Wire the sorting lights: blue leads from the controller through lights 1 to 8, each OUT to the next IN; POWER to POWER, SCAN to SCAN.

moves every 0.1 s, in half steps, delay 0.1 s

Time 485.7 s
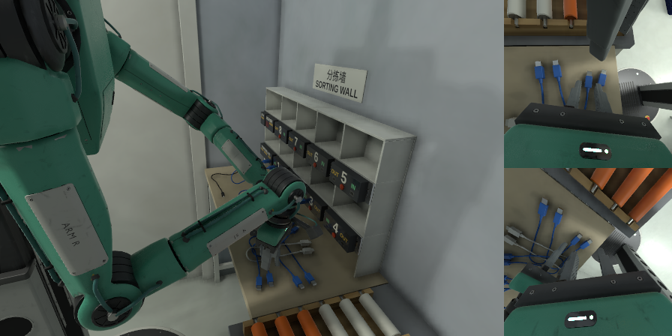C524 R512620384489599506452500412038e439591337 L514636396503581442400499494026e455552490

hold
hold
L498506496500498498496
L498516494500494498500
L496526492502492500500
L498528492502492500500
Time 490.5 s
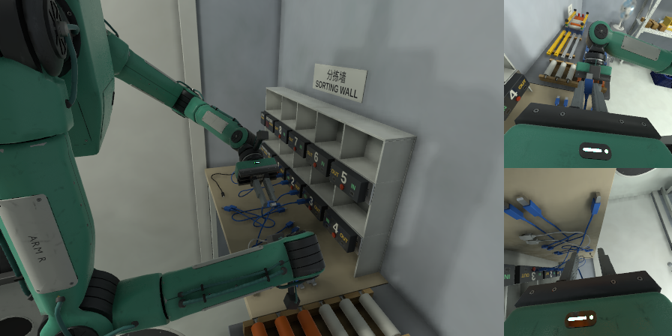C524 R509620392473563573406500466038e434592326 L511585400531544416406500465015e435546516

R496498506502502500500 L483478544498494500500
R496500506 L483478542498494498500
R496500506 L485478542498494498500
R496498506502502502500 L485476542498494500500e469480529
R496498508 L485470540498494500500e469474531
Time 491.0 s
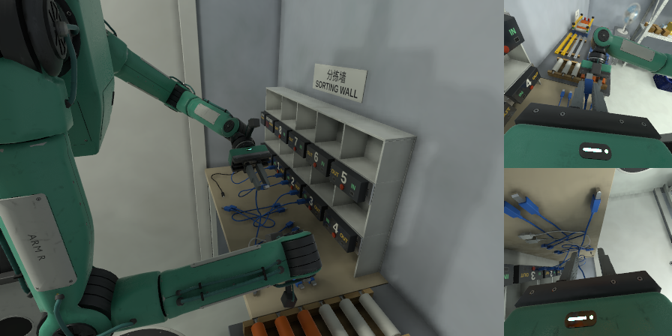C524 R508620394474562574406499467038e433592328 L508579412536542417408500460015e425542525

R494498520504504502500 L485450536498494500500e475466533
R491496534506506502500 L487424534500492498500
R489496542508506502500 L489404530500492500500
R489496544508506502500 L491394526500494500500
R489498544 L492390520500494500500
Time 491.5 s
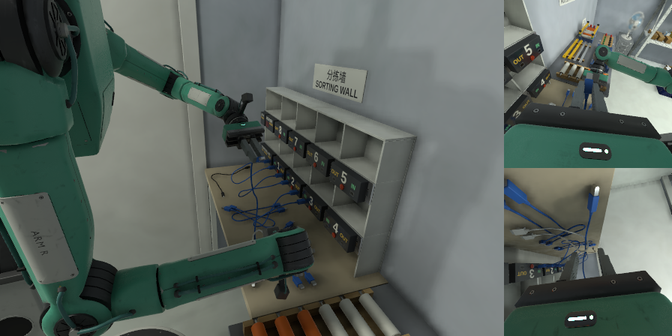C524 R507620402476558578404499471038e431592333 L505560421542542419411500454015e420530534

R489500544504504500500 L492388514
R491502540 L494392508e504444518
R489504536 L498400500
R489504532500500500500 L500424496
R489504532 L498452496
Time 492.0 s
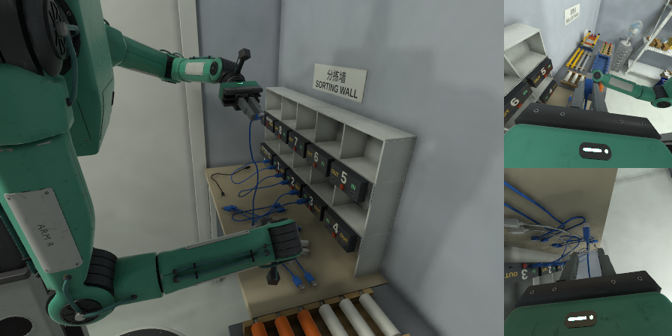C524 R504621413477556579404499473038e429591339 L504534423543542420412500453015e420517538

R489504536 L498474496
R487502538 L498486498
R485502536
R487502538
R489502536 L498498496500498500500
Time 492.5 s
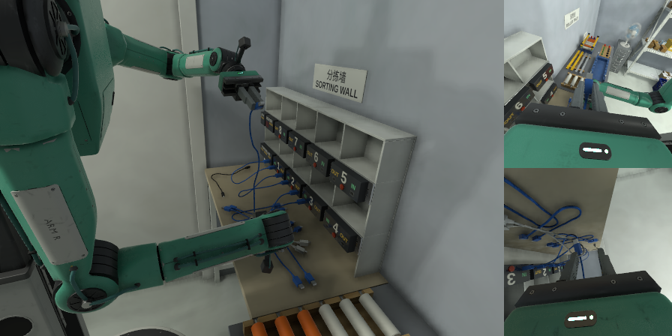C524 R501622423477556579404499473038e427590345 L504531424543542420412500453015e421516538

R487502536e506498508
R489504530e510500496
R490502522e512502492
R494500512
R496500504
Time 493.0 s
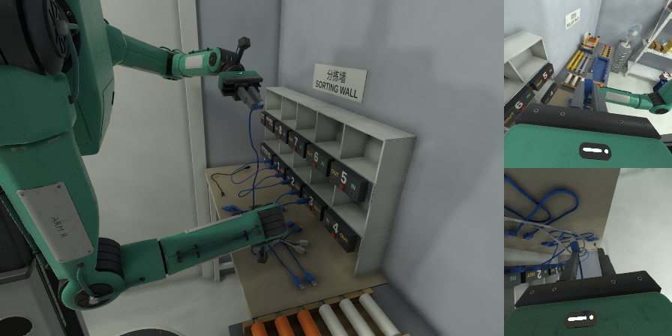C524 R499623431477556579404499472038e429590345 L504531424544541420412500452015e421516538

hold
hold
R498498498
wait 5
R500498496 L500498492
R500498494
